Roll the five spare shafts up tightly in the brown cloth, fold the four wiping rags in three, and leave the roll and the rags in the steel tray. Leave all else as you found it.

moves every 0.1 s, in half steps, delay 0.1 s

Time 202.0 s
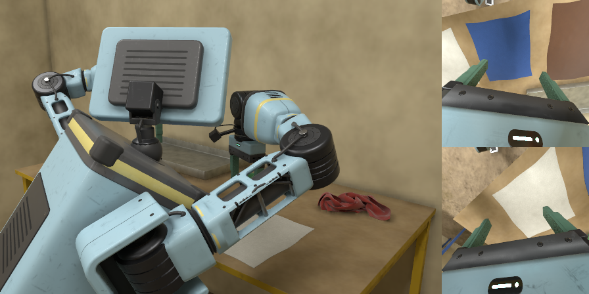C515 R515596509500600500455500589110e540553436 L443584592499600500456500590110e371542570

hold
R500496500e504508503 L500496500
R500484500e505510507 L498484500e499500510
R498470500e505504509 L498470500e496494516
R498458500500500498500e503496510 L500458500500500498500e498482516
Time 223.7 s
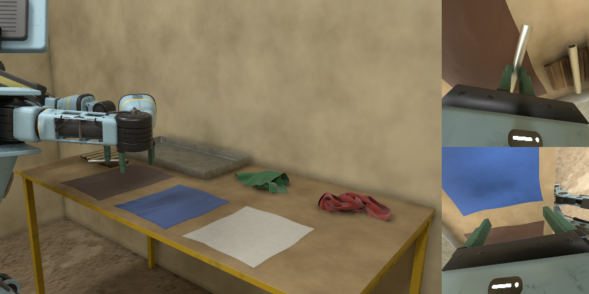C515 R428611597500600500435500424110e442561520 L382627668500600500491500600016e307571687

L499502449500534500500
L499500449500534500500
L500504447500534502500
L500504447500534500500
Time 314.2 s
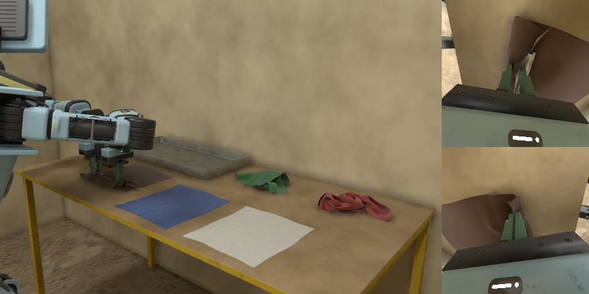C515 R404633626500600500435500424002e438571556 L377632644500600500566500575017e311572684

L502500502500500500493
hold
hold
hold
L500500500500500500495
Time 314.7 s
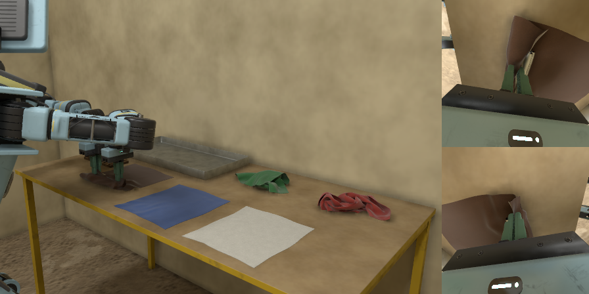C515 R404633626500600500435500424002e438571556 L377632644500600500566500575009e311572684

L500500500500500500495
L500500500500500500505
hold
L502500500500500500495
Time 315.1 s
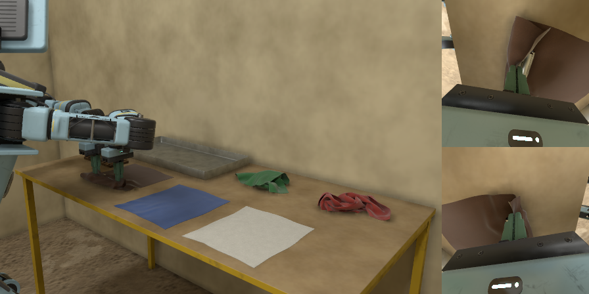C515 R404633626500600500435500424002e438571556 L377632644500600500566500575003e311572684

hold
hold
L500502502
hold
hold
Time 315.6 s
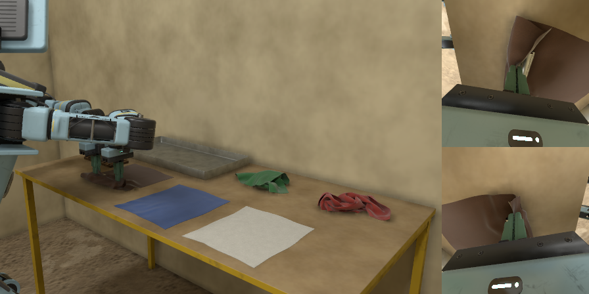C515 R404633626500600500435500424002e438571556 L377632644500600500566500575002e311572684

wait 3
R500500500500500500510
R500500500500500500506
R500500500500500500514
R502498500
R502498502500500500525
R502498502
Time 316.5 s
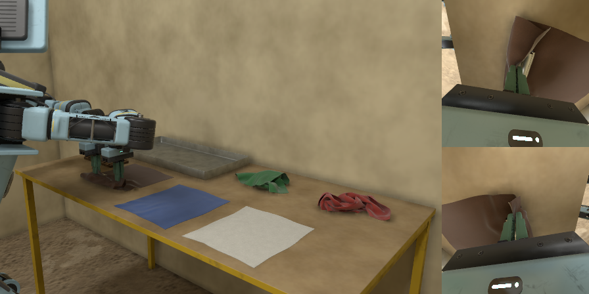C515 R404632626500600500435500424012e438571556 L377632644500600500566500576002e311572684

R500498502500500500519
hold
R502496500500500500507
R502492500 L502500500
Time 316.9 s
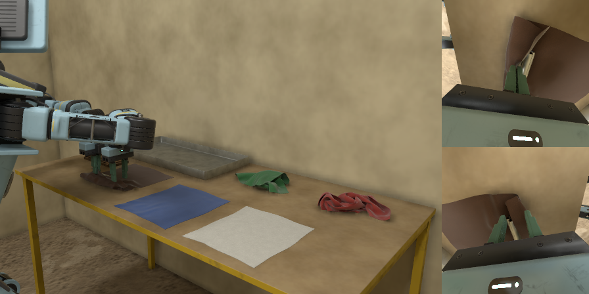C515 R404632626500600500435500424045e438570556 L377632644500600500566500576002e311572684

R502486500 L503500505
R502478498 L507498507
R504472499 L509498509
R506470499 L509498509
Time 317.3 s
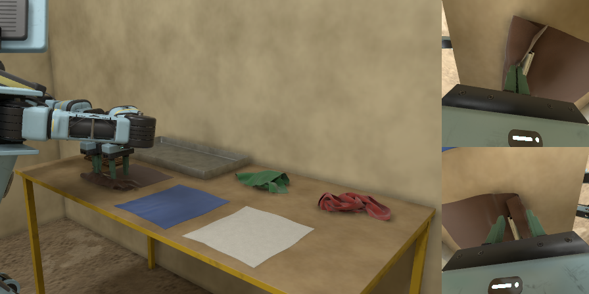C515 R404628626500600500435500424045e438569556 L378631645500600500566500575002e311572684

R504478499 L509500509
R502488500 L508500511
R502496500 L508502511
L509502509
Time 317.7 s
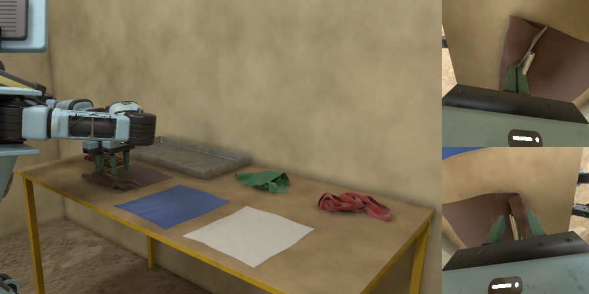C515 R405624626500600500435500424045e439567556 L380631648500600500566500575002e312571684

L509502509
L509502509
L509502509
L507502507
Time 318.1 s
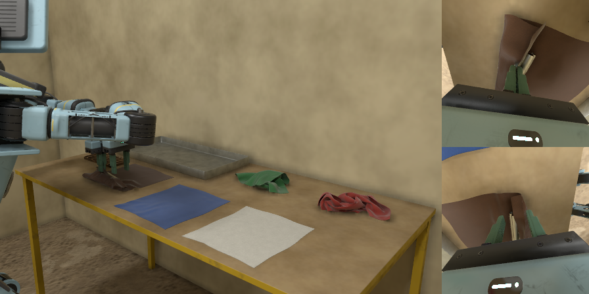C515 R405624626500600500435500424045e439567556 L382631650500600500566500576002e313571683

L505500505
hold
hold
hold
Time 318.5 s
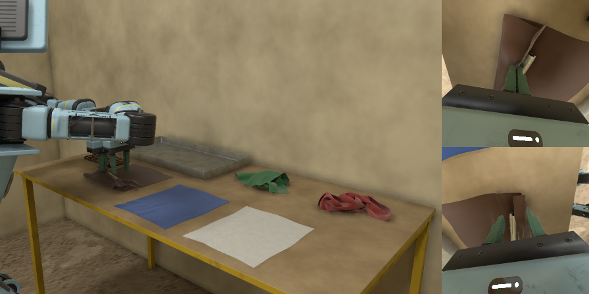C515 R405624626500600500435500424045e439567556 L383631650500600500566500575002e313571683

hold
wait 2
L498498500
L498496500
L498490498
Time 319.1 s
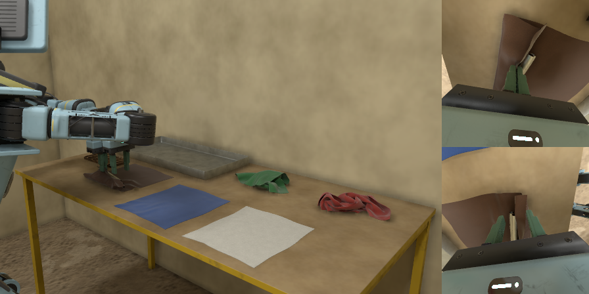C515 R405624626500600500435500424045e439567556 L382631650500600500566500575002e313571683

L497486495
L493484493
L491484493
L491486491
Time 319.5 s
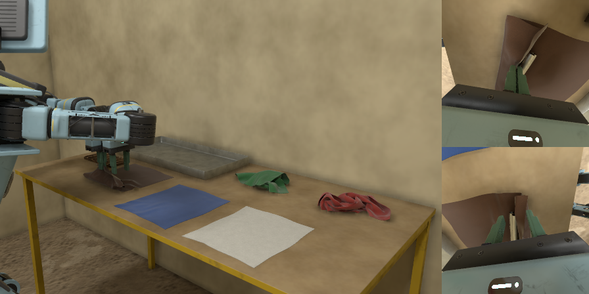C515 R405624626500600500435500424045e439567556 L382629649500600500566500575002e312570684

L492486489
L492486487
L490488486
L488490486
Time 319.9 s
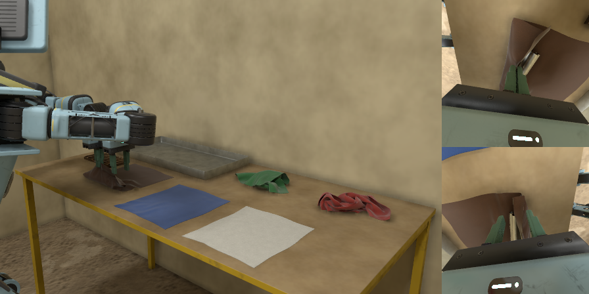C515 R405624626500600500435500424045e439567556 L379625647500600500566500576002e312569684

L488492486
L488494486
L488496486
L491496491
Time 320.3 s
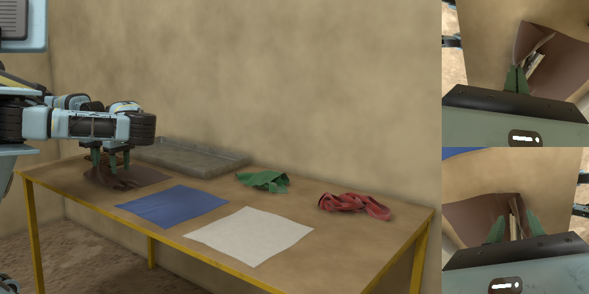C515 R405624626500600500435500424045e439567556 L377624644500600500566500575002e311569685

L495498493e500492502
hold
hold
hold
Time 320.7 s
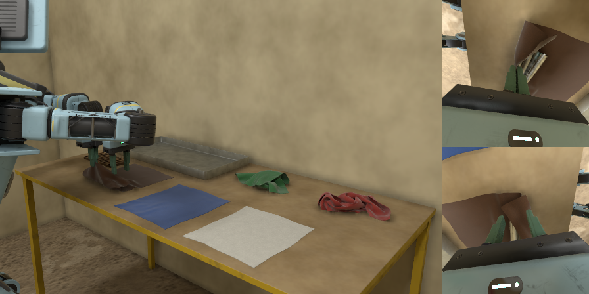C515 R405624626500600500435500424045e439567556 L376624642500600500566500575002e311568685

hold
hold
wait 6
R500500500500500502504
R498500502503500505500
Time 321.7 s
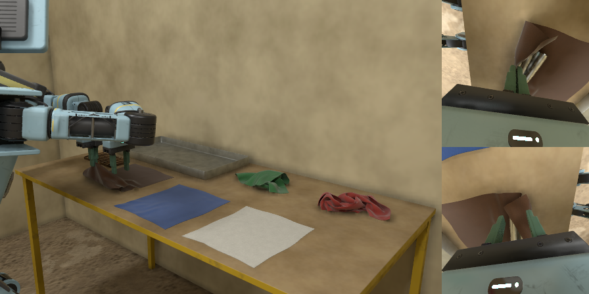C515 R405624626500600500435500424045e439567556 L376624642500600500566500576002e311568685

R495502503507500507510
R491504507512500514500
R486506512517500521510
R486506514521500525500
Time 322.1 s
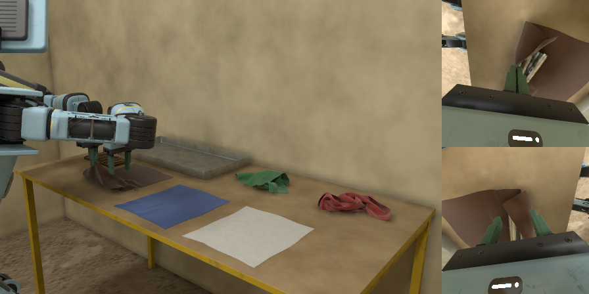C515 R404624627492599507434500424066e439568553 L376624642500600500566500575002e311568685

R486506514523500526511
R484504514523500526500
R484504514523500526510e502518462
R486504514523500526500
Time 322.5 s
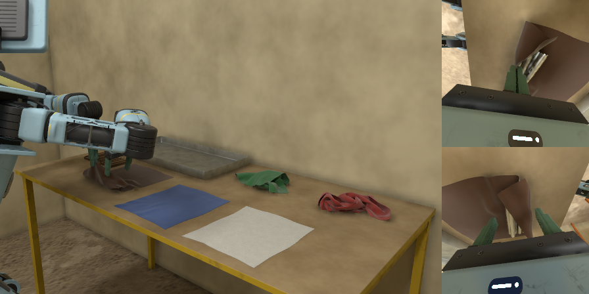C515 R401626630474594522435500424087e440574545 L376624642500600500566500576002e311568685

R486504514523500524505
R484508512519500521500
R486510512514500516500
R488514512507500509500
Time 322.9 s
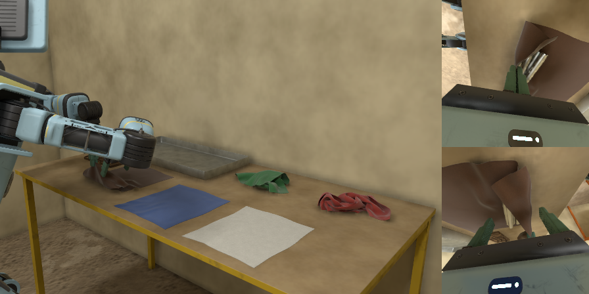C515 R398627633459584536434500424095e440578538 L376624642500600500566500576002e311567685

R486516512
R486520510
R488520510
R488520510
